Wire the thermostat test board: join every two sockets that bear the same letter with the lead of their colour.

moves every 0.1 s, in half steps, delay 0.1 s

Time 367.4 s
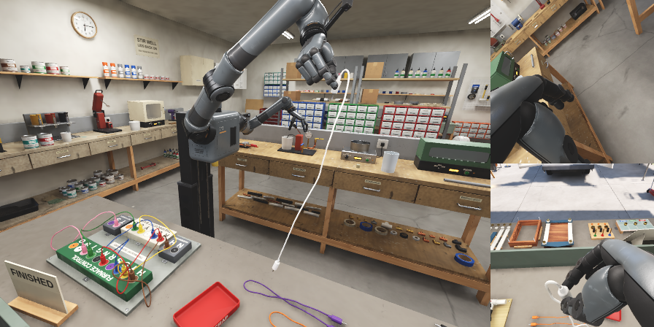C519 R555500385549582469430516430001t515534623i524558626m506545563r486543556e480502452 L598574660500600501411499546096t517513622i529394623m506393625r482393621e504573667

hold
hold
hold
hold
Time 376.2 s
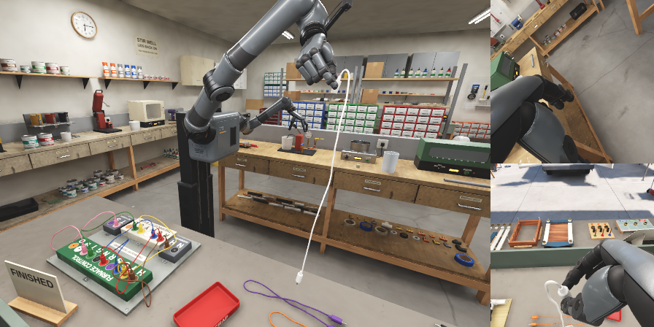C519 R555500385549582469430516430001t515534623i524558626m506545563r486543556e480502452 L598574660500600501411499546096t517513622i529394623m506393625r482393621e504573667

hold
hold
hold
hold
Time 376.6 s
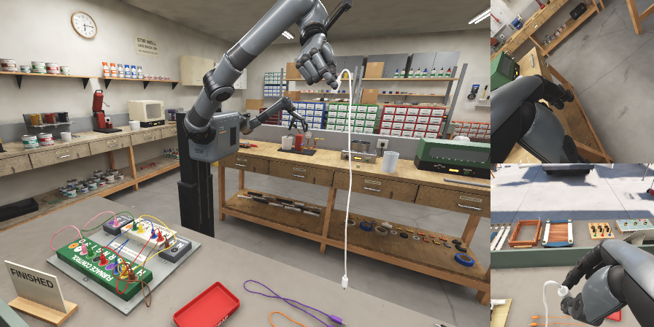C519 R555500385549582469430516430001t515534623i524558626m506545563r486543556e480502452 L598574660500600501411499546096t517513622i529394623m506393625r482393621e504573667

R476502511501500498500
R451504523501498496500
R420510534502498494500t503509497i499491496
R403516543502498492500t503511497i499489496
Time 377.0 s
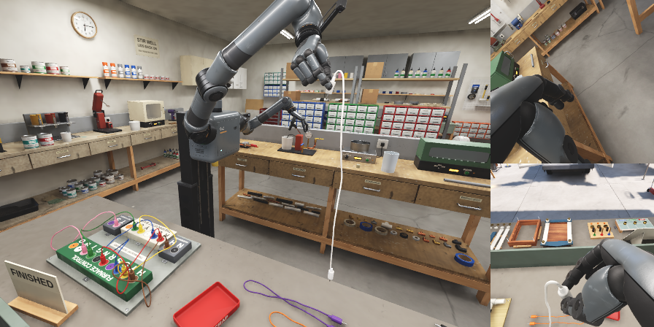C519 R551500388550581470431517430001t515534623i524558626m506545563r486543556e471501447 L598574660499600501411499545096t517513622i529394623m506393625r482393621e504573667

R387524553502496492500t503513496i499487495e362522460
R376532564502496494500t504515495i499485494e356534471
R373542568504496495500t504516494i499483493
R378550565504496495500t504517494i498482492
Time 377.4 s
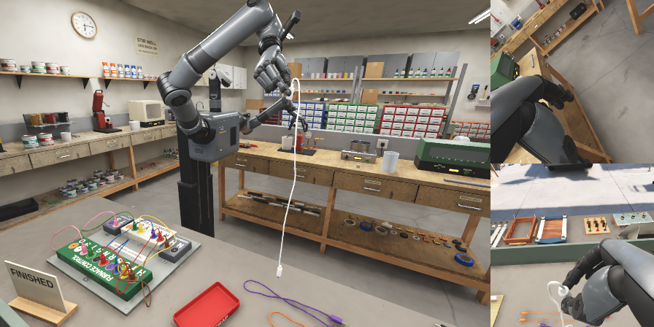C519 R528505398555578471433521428000t515535623i524558625m506545563r486543556e441507438 L598574660500600501411499546096t517513622i529394623m506393625r482393621e504573667

R386562557504496495500
R399570551504496495500
R411584544504496495500
R421594539502498494500e407588530
